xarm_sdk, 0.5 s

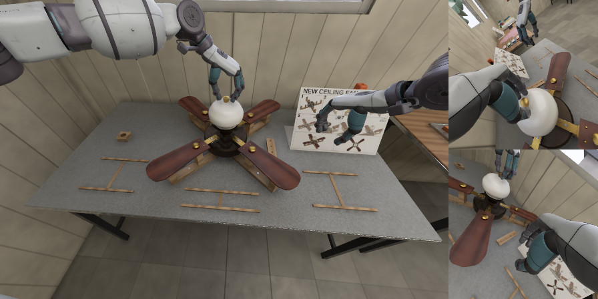R 646 -261 274, 1 0 -100, 85 52 1, 43, tips 21 26 153, 34 90 154, 9 90 155. L 774 98 299, 1 -1 -100, -10 99 -1, 32, tips 22 -31 153, 34 -84 155, 9 -84 155. Base. Camera 216 13 622, 66 11 -75, 16 -99 0
right.set_servo_cartesian([646.4, -260.8, 274.4, 179.4, 0.4, 121.6])
right.set_gripper_position(309)
right.move_thumb(21.2, 26.0, 153.1)
right.move_index(33.6, 89.6, 154.4)
right.move_middle(9.1, 89.8, 154.8)
left.set_servo_cartesian([773.8, 97.6, 298.8, -179.4, 0.8, -174.1])
left.set_gripper_position(230)
left.move_thumb(21.6, -31.2, 152.9)
left.move_index(33.5, -83.9, 154.8)
left.move_middle(8.7, -83.5, 154.6)
base.move(0.0, 0.0, 0.0)

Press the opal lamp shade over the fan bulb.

right.set_servo_cartesian([646.4, -260.9, 274.6, 179.4, 0.4, 121.6])
right.set_gripper_position(310)
right.move_thumb(21.2, 25.4, 153.4)
right.move_index(33.6, 89.9, 154.4)
right.move_middle(9.3, 90.1, 154.9)
left.set_servo_cartesian([764.5, 142.3, 333.0, -179.4, 0.8, -167.3])
left.set_gripper_position(231)
left.move_thumb(21.7, -31.6, 153.0)
left.move_index(33.4, -83.9, 154.4)
left.move_middle(9.2, -84.2, 154.8)
base.move(-0.1, 0.0, 0.0)
